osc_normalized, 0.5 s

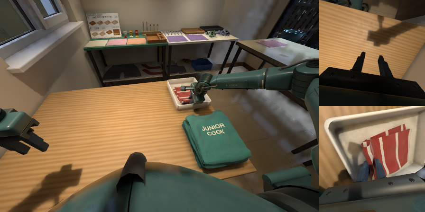R 587 -298 828, 41 -1 -91, 91 0 41, 20. L 301 305 1009, 0 0 -100, 1 100 0, 38. Base. Head -10 46. Camera 109 -14 1315, 68 -12 -72, -17 -99 0

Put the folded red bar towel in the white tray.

[-0.072, 0.000, 0.184, 0.004, 0.018, -0.001, 0.63, 0.000, 0.000, 0.000, 0.000, 0.000, 0.000, 0.31, 0.000, 0.000, 0.000, 0.000, 0.000]
